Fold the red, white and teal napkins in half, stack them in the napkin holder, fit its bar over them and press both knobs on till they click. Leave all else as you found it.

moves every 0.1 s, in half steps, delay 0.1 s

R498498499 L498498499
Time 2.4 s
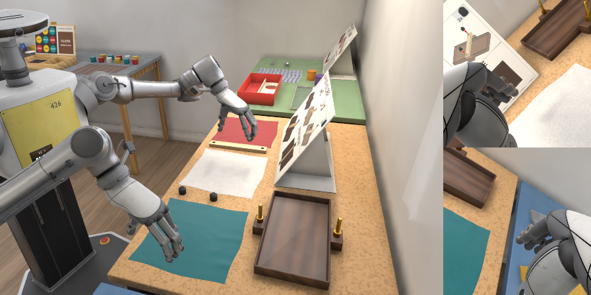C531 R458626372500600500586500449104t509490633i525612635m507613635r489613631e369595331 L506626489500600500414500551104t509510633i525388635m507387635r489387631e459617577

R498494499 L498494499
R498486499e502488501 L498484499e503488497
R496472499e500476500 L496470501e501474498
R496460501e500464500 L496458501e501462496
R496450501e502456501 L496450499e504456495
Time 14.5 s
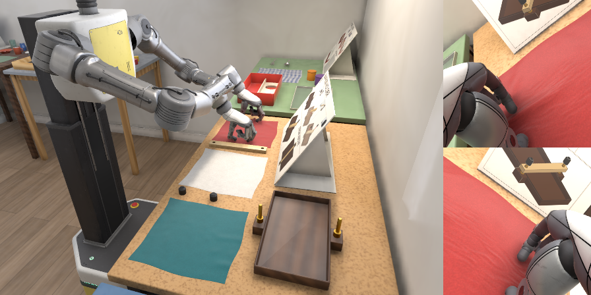C531 R515657532501600500596499471023t515523622i517576623m507547580r489543571e462588458 L529657577501600499404501529017t516471622i517423623m507453580r489457571e450619655

Rt500499500i501496500 Lt501495500
Ri500496500
Ri500496500 Lt501496500
Lt501496500
Ri501496501 Lt501496500
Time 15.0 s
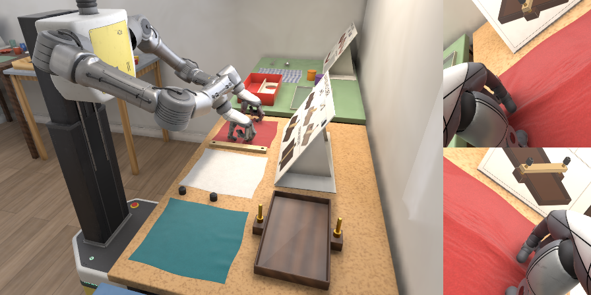C531 R515657532501600500596499471022t515522622i518573623m507547580r489543571e462588458 L529657578501600499404501529013t517467622i517422623m507453580r489457571e450619655

Rt500502500i500498500 Lt501496500
Rt500508499i501493498m500500497r500500498 Lt501496500
Rt501513498i502488496r500500497 Lt501496500
Rt501514497i502486495m500500496r500500497 Lt501496500
Rt501513498i502489496m500500497r500500497 Lt501496500
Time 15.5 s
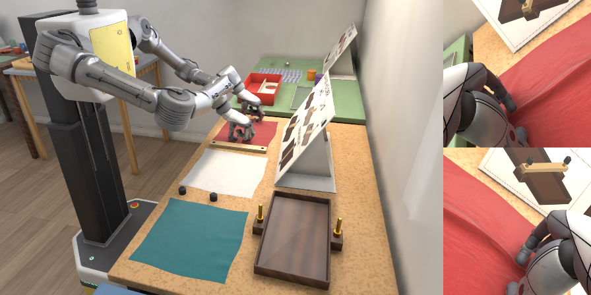C531 R515657532501600500596499471010t516530621i519565621m507547578r489543569e462588458 L529657578501600499404501529009t517463622i517422623m507453580r489457571e450619655

Rt500510498i501492498m500500497r500500497 Lt501496500i500500501
Rt500507499i501494499m500500497r500500497 Lt500501500
Rt500506500i501494500m500500497r500500497 Lt500495498i500505499m500500499r500500499
Rt500506500i501495500m500500497r500501497 Lt501490496i501510497m500500497r500500497
Rt499494503i498507505m500500507r500500506 Lt501487495i502514496m500500496
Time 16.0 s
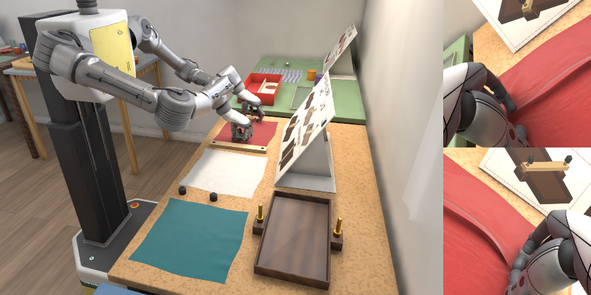C531 R515658532501600500596499471000t519542619i521555619m507547572r489543565e461589458 L529657577501600499404501529006t518460621i517423623m507453579r489457571e450619655

Rt499497503i498504505 Lt501490497r500500497
Rt500500502i499501503 Lt500492498i501508498m500500497r500500497
Lt500494499i501506499m500500497r500500497
Rt500503501i500498501 Lt500494499m500500497r500500497
Rt501504501i500497501 Lt500493498i501507498m500500497r500499497
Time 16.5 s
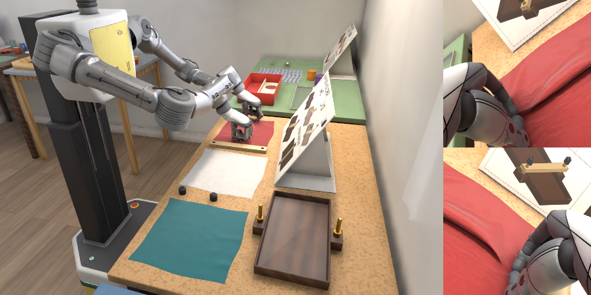C531 R515657532501600500596499471000t518541622i520556623m507547580r489543571e462588458 L529658578501600500404501529000t520450619i519434621m507453574r489457566e450619655

Lt500492498i501508498m500500497r500499497
Rt500499500i500497500 Lt500492497m500500497r500499497
R499506498t501507498i501495498m500500499r500500499 Lt500492497i501509497m500500497
Rt501512495i502491494m500500497r500500497 Lt501491497m500499498r500499498
Rt502516493i503488492m500500496 Lt501491497i502509497m500499498
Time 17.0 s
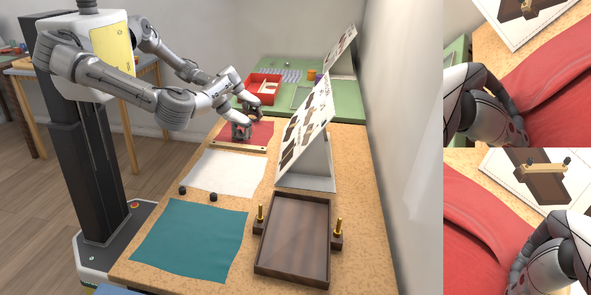C531 R515657532501600500596499471000t518542622i520553623m507547579r489543571e462588458 L529657577501600499404501529000t520450620i519434622m507453569r489455562e450619655

Rt502516494r500500497 Lt501491497m500498499r500498499
Rt502516494m500500497r500500497 Lt501490496i502510496
Rt502516494m500500497r500500497 Lt500490496
Rt502515494m500500497r500500497 Lt500490496
Rt502515494m500500497r500501497 Lt501490496
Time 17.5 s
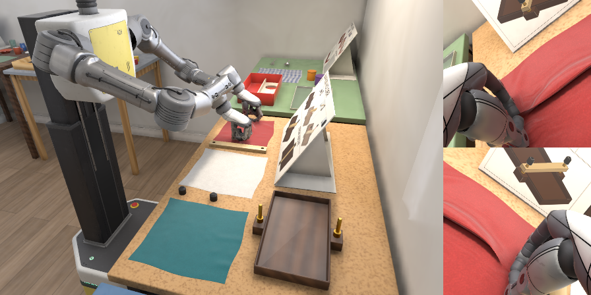C531 R515657532501600500596499471000t518542622i520553622m507547574r489543566e462588458 L529657578501600499404501529000t520449620i519434622m507451568r489453560e450619655

R499500498t502515494m500500497r500501497 L498496499t501490496
R499494498t502516494m500500497r500501497 L498492499t501490496
R499490498t502515494m500500497 L499488498t501490496i502511496
R498484499t502515494m500501497r500501498 L499482498t501490495
R496478499t502515494e501496498 L496478499t501490495
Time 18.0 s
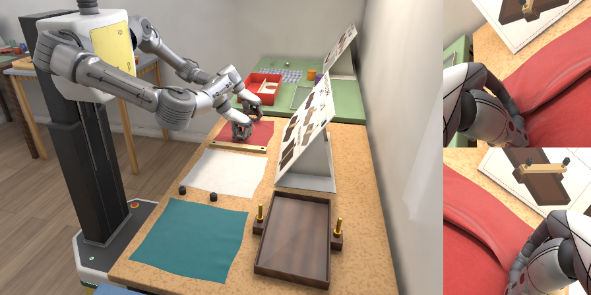C531 R515656532501600500596499471000t518543622i520553623m507547570r489545561e462588457 L529656577501600499404501529000t520449621i519433623m507451568r489453560e451618655

R496474499t502515494m500501499r500502499e502496501 L496476501t501490495i502512495
R498484499t502515494 L498482499t501490495i501512495
Rt502515494 Lt501490495
Rt501514494i502490494 Lt501490495
Rt503512495i502492495m500501499 Lt501489495
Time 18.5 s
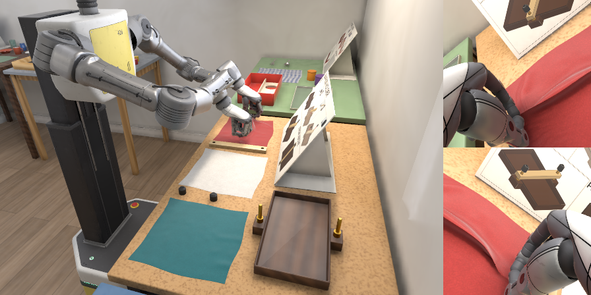C531 R515652532501600500596499471000t518543622i520553623m507548568r489547560e462586457 L529652577501600500404501529000t520449621i518434623m507451568r489453560e452617656

Rt501506498i501497498m500501497r499501498 Lt501489495
Rt500502499i499501499m500500499r499500499 Lt501489495
Ri498501499m500499502r500499502 Lt501489495
Rt500500499i499501499m500499505r500498504 Lt501489495
R498496499t499494500i499508501m500499506r501497506 Lt501489495
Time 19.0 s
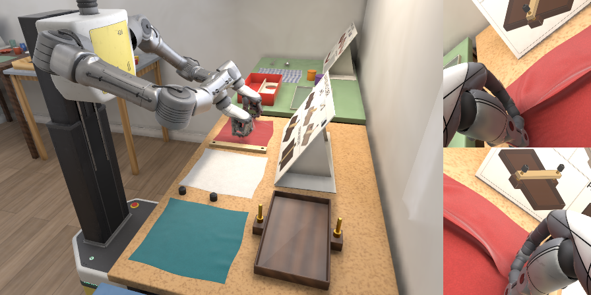C531 R515652532501600500596499471000t518543622i520556623m507548568r489546560e462586457 L529652577501600500404501529000t520449621i518434623m507451568r489453560e452617656

Rt498487500i498515501m499501508r500497507 Lt501489495
R496494499t498487500i498515501m499500507r500498507 Lt501489495
R498496499m500500506r500500506 Lt501489495
Rt499497500i499503500m500499504 Lt501489495
R500500500m500499503 Lt501489495
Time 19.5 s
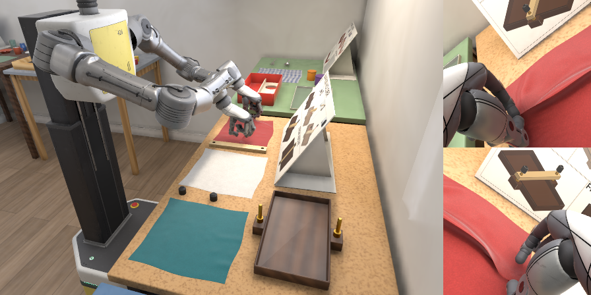C531 R515652532501600500596499471014t516530622i518572624m507548578r489543570e462586457 L529652577501600500404501529000t520449621i518434623m507451568r489453560e452617656

R500504500 Lt501489495
R500508500t500501500 Lt501489495
R498512499 Lt501489495
R496514499 Lt501489495
R496514499 Lt501489495
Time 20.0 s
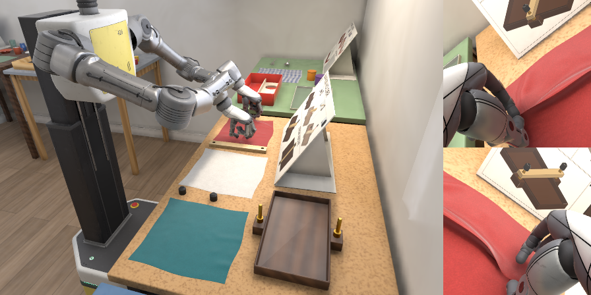C531 R515654532501600500596499471013t516530622i518572624m507547580r489544571e462587457 L529652577501600500404501529000t520449621i518434623m507451568r489453560e452617656

R498514499 Lt501489495
R498512499 Lt501489495
R498508499 Lt501489495
R496506499i500499500 Lt501489495
Rt500502500i500498500 Lt501489495
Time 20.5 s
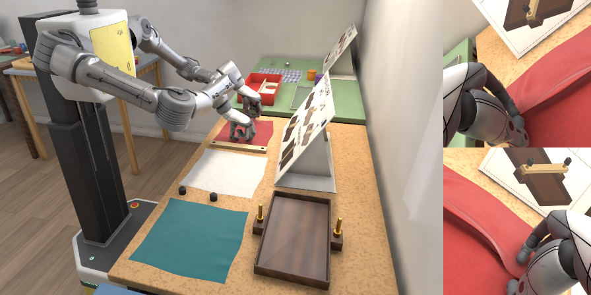C531 R515657532501600500596499471013t516530622i518572623m507547580r489544571e462588458 L529652577501600500404501529000t520449621i518434623m507451568r489453560e452617656

Rt500506499i501494499m500500497r500500498 Lt501489495
Rt501509498i502491497r500500497 Lt501489495
Rt501509498i502490497m500500496r500500497 Lt501489495
Rt500505499i501494499m500500497r500500497 Lt501489495
Rt500503500m500500497r500500497 Lt501489495
Rt499501501i499501502m500500497r500500497 Lt501489495
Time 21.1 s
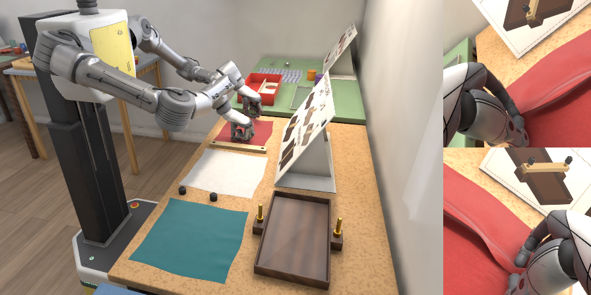C531 R515657532501600500596499471001t518537620i520563621m507547576r489544568e461589458 L529652577501600500404501529000t520449621i518434623m507451568r489453560e452617656

R498498499i499500501m500500497r500500497 Lt501489495
Rm500500497r500501497 Lt501489495
Rt500502500i500499500m500501497 Lt501489495
Rt500502500 Lt501489495
R498498499t500502500r500501499 Lt501489495
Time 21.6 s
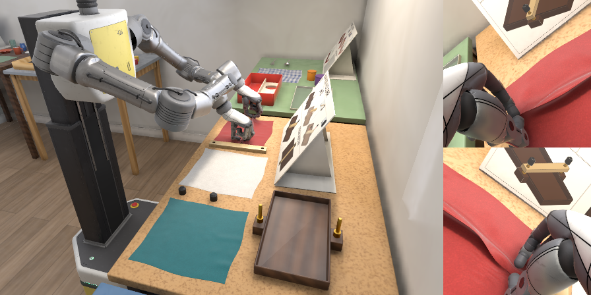C531 R515657532501600500596499471001t518538621i519563622m507547571r489545563e462589458 L529652577501600500404501529000t520449621i518434623m507451568r489453560e452617656

Rt500502500i500499500 Lt501489495
Ri500498500 Lt501489495
Lt501489495
Ri500499500 Lt501489495
Rt499496501i499504501m500500502r500499502 Lt501489495
Rt498488501i498512502r500499506 Lt501489495
Rt497483501i498516502m500500506r500497508 Lt501489495
Rt497484501i498515501r500499506 Lt501489495
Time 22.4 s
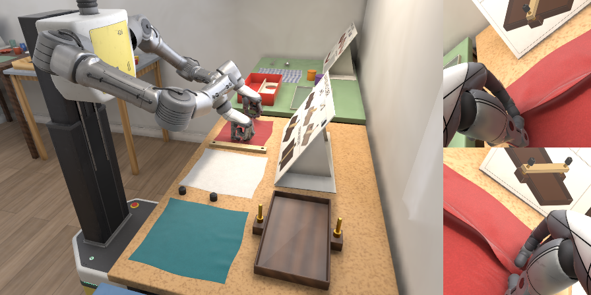C531 R515657532501600500596499471007t517534622i518568623m507548572r489544566e462589458 L529652578501600500404501529000t520449621i518434623m507451568r489453560e452617656

Rt498487500i498513500m500500507r500499504 Lt501489495
Rt499491500i499510500 Lt501489495
Rt499492500m500499504r500500501 Lt501489495
Ri499504501 Lt501489495
Rt500504500i500497500m500499500r500500499 Lt501489495
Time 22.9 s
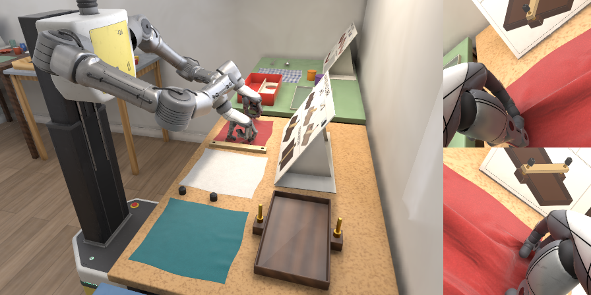C531 R515657532501600500596499471029t515519621i517583623m507547580r489543571e462588458 L529652577501600500404501529000t520449621i518434623m507451568r489453560e452617656

Rt501512500i501491499m500500497r500500497 Lt501489495
Rt501517498i502485497 Lt501489495
Rt501515498m500500496r500500497 Lt501489495
Rt500509499m500500497r500500497 Lt501489495
Rt499492502i499506503m500500502r500500503 Lt501489495
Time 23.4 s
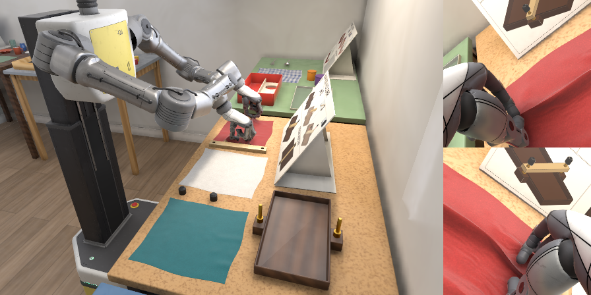C531 R515657532501600500596499471007t517534620i518569620m507547576r489543568e462589458 L529652577501600500404501529000t520449621i518434623m507451568r489453560e452617656

Rt497487502i498511503m500500502 Lt501489495
Rt499496502i499502503m500500504 L496494499t501489495
R499504498t500504500i500497500 L498490499t501489495
R499506498t501512498i501491498m500500499r500501498 L499486498t501489495
R497508497t501516497i502487496m500500496r500500497 L499484498t501489495
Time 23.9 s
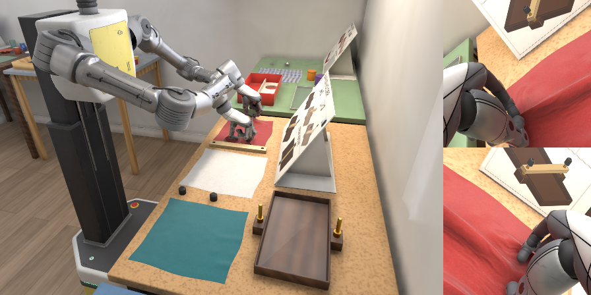C531 R515657532501600500596499471015t516529622i518573623m507547580r489543571e462588458 L529651578501600500404501529000t520449621i518434623m507451568r489453560e452616656

Rt501514496i502489496r500500497 L501486498t501489495
Rt500509498i501493498m500500497r500500497 Lt501489495
Rt500504500i500498501m500500497r500500497 L498496499t501489495
Rt499500502i499502503m500500497r500500497 Lt501489495
Rt499498503i499503503m500500497r500500497 Lt501489495
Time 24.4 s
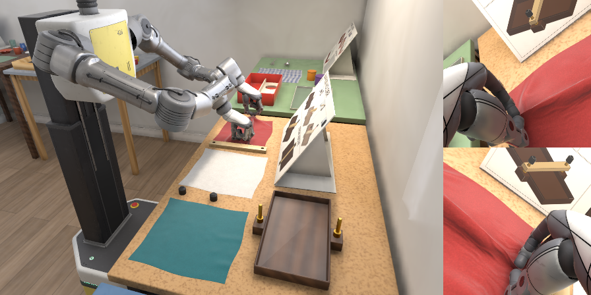C531 R515658532501600500596499471000t519542619i519561620m507547574r489544566e461589458 L529649577501600500404501529000t520449621i518434623m507451568r489453560e453616656

Rm500501497r500501497 Lt501489495
R499500498m500501499 Lt501489495
R499496498m500501501r500501501 Lt501489495
R498494499i499503502m500500503r500500503 Lt501489495
R498490499 Lt501489495
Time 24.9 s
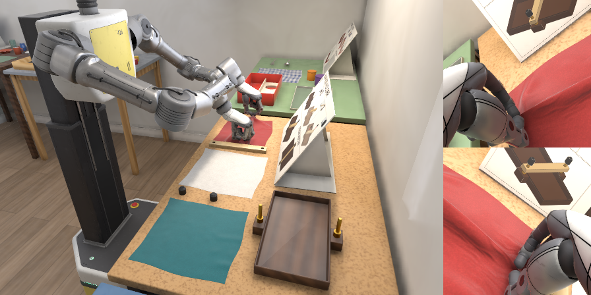C531 R515657532501600500596499471000t518541621i519563622m507548572r489545564e462589458 L529649578501600500404501529000t520449621i518434623m507451568r489453560e453616656

R498490499t499497501i499502501m500500502r500500503 Lt501489495
Rt498492501i499506501m500500502r500499503 Lt501489495
R496496499t498486500i499510500m500500502r500499505 Lt501489495
R496494499t498487500i499511500m500500502 Lt501489495
Ri499507500m500500505 Lt501489495
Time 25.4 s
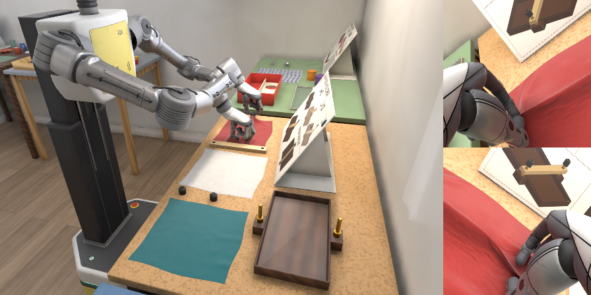C531 R515656532501600500596499471013t516531622i518572624m507547575r489543570e462588458 L529649577501600500404501529000t520449621i518434623m507451568r489453560e453616656

Rt499496500 Lt501489495
Lt501489495
Lt501489495
Lt501489495
R498502499 Lt501489495
R500506500 Lt501489495
